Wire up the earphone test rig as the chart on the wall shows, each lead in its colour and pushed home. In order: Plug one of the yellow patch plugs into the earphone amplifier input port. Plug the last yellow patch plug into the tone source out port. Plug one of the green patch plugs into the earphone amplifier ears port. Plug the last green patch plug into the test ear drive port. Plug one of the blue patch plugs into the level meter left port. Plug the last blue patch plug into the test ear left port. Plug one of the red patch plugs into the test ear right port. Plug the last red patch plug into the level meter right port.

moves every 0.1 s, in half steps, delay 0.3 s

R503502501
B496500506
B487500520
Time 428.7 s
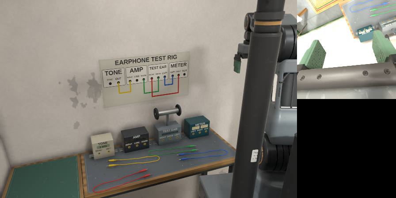C522 R608571489499600499401499490094e601528404

B476499538
B467498554
R501500497 B462498560
B462498559
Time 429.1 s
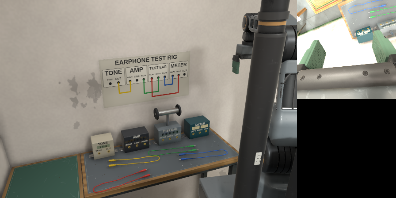C522 R604571486499600499401499486094e601528402

B467498551
B476499538
B486500519
R504504505 B497500506
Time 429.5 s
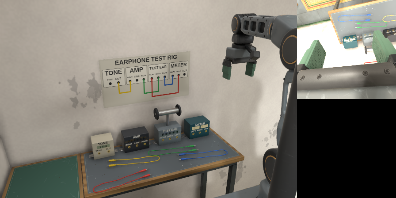C522 R588571468500600499405499469094e600528386

R504504505 B504500508
B507500518
B509500530
B512500539
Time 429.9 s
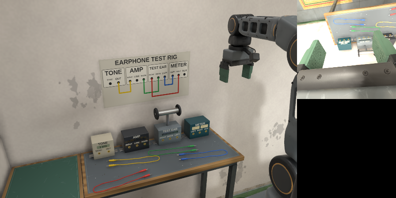C522 R584571462500600500407499463094e600528379

B515500548
R499502503 B517501555
B519501562
R501502502 B521501567
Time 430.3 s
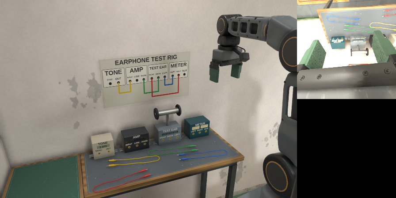C522 R575571464500600499410499456094e597528382

B523501572
B524502576
B525502580
B526502582
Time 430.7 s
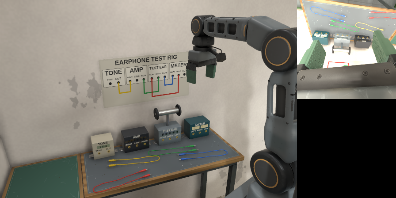C522 R549571463500600499421499439094e589528387

R501502502 B526502580
B526502581
B525502579
B524502577
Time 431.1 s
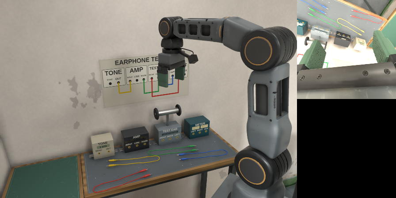C522 R520571456500600499438499422094e577528392

B523502574
B521502567
B519502560
B517501551
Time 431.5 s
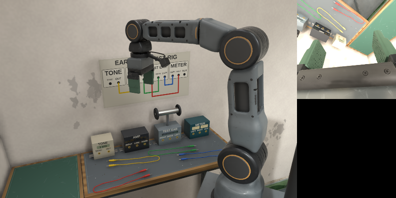C522 R496572447500600498456499410094e565528393

B515501544
R504502500 B512501537
B509501530
B507501520
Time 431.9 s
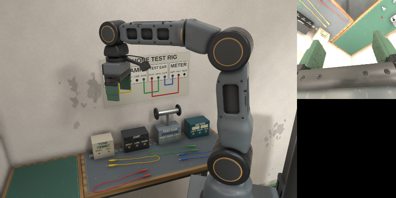C522 R476571428500600499475499403094e556528392

B504501511
R503500501
R505500502
hold
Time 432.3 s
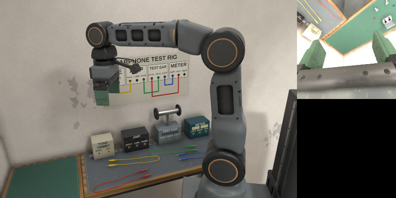C522 R469571421500600499483499401094e551528391

hold
R501518511500500500460 B500500500
R498536525500500500460
R492560544500498500460
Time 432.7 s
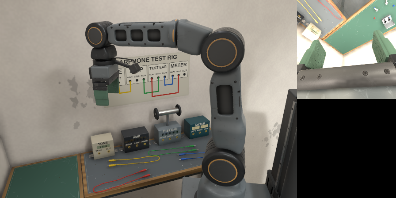C522 R470571421500600499483499401094e551528391

R489580558501494502500
R487594568502492504500
R486596570502490504460
R486596570502490504464
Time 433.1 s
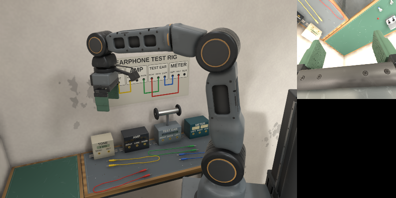C522 R468581428500600499484499401090e548529392

R486598570502490504500
R486598570502490504500
R486598570502490504500
R484598571502490504500
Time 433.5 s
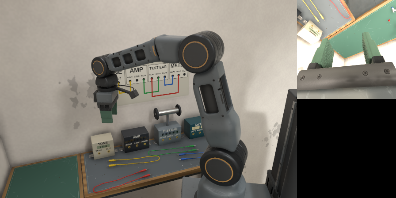C522 R465599442499600499490499400058e540531399

R484598571502490504500
R484596571500490504500
R484598571500490504500
R486598570502488504500
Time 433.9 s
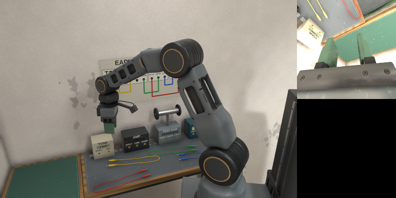C522 R461623459496600499499499400040e528537410

R485598568502490504500
R487602563502490504500
R488606554502490504500
R492606539502492504500
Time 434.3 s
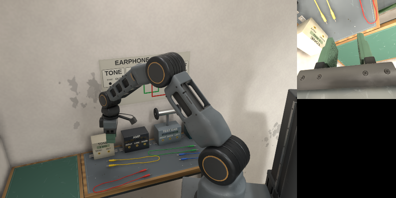C522 R458645474494600498507499400040e518549423

R496602524502494504500
R498578510
R499552503501498502500
R500524500
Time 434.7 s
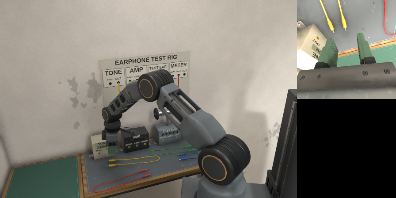C522 R456665484492600498512499401040e510565435

hold
R502500499
hold
hold
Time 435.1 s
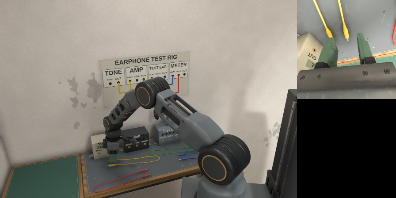C522 R455677485491600498514500401040e508573439

hold
hold
R504502500
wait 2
R502500499
hold
R503506501500500500475
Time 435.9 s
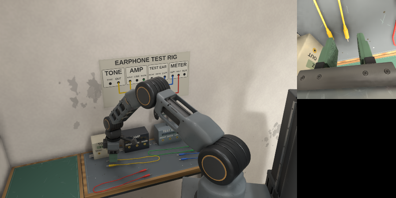C522 R456677485491600499514500401040e508573439

R503518503500496500500
R503534503500494500500
R505548502498494501500
R504548500
R502536499500498500500
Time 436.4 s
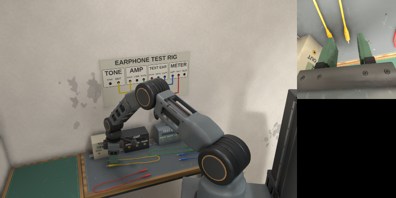C522 R456680486491600498516500401040e507574439

R501520497
R502510499
hold
R502502499500500500485
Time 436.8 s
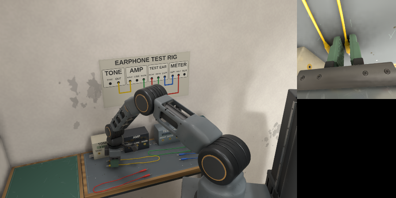C522 R456688486491600497518499402015e506581441

hold
hold
R502502499
hold
hold
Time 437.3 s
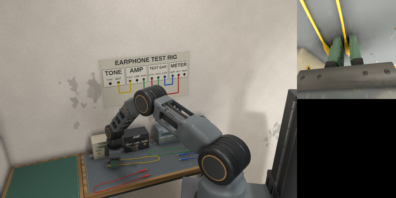C522 R456689486492600498518499402015e506581441

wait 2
R502484499
R502464499500504500500
R505446502500518500500
R510442502500532500500
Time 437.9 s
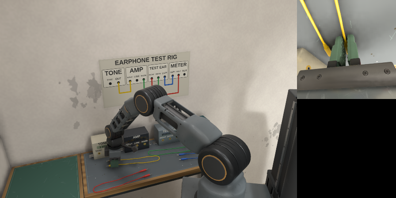C522 R456689486492600498518499402008e506581441

R518444505500548500500
R525452506500562500500
R533464509500566500500
R539474513500566500500
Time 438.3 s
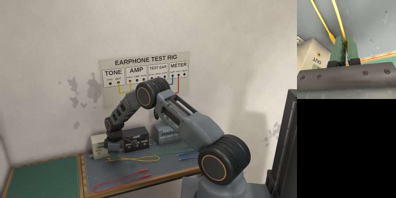C522 R457679486491600499505499400008e508574439

R542486516500560500500
R542494516500554500500
R545504517500554500500
R547510520500556500500
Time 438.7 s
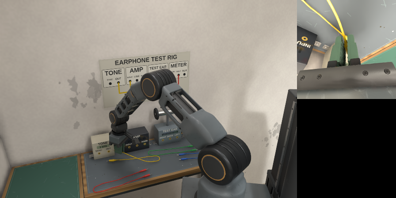C522 R464670489492600503454499411008e513565438

R544518524500558500500
R537528527500560500500
R522536529500550500500
R512540530500536500500
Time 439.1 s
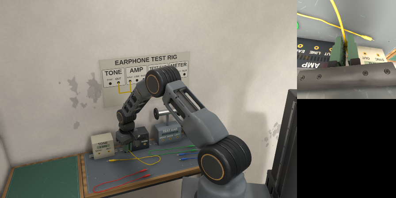C522 R474671493495600506421500438008e517563439

R503538525500520500500
R498534519
R498520510
hold
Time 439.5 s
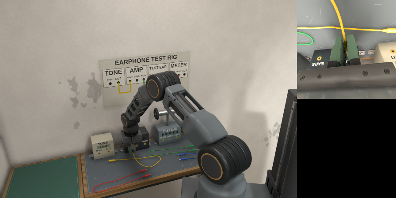C522 R478678499497600507405500467008e517569444

R502500499
hold
hold
R500500504
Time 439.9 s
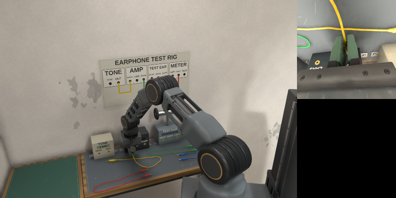C522 R477682501498600507405500469008e516574446

R500500509
R498502510
R498500510
R498500510
R498500510501500502500
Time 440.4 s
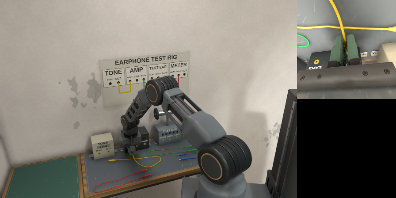C522 R477682502498600507405500468008e516574447

R498502510
R499500512
R497500512
R496500515503500501500
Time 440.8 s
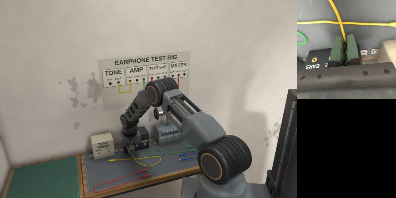C522 R476682505497600507405500468008e516576447

R496500515
R495500518505500502500
R494500520506500504500
R495498518
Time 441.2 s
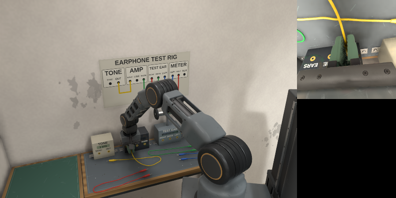C522 R475682506497600507405500468008e516578448

R496498515505500502500
R501504502500500500500
R501502502501500502500
hold
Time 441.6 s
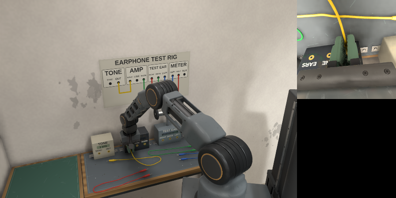C522 R475682508497600508405500468008e516579449

hold
hold
hold
R501500502
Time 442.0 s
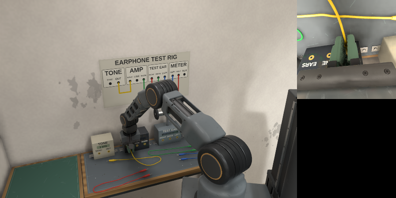C522 R475682508497600508405499468008e516578448

R500500500
R502500499500500500511
hold
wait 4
R503498497
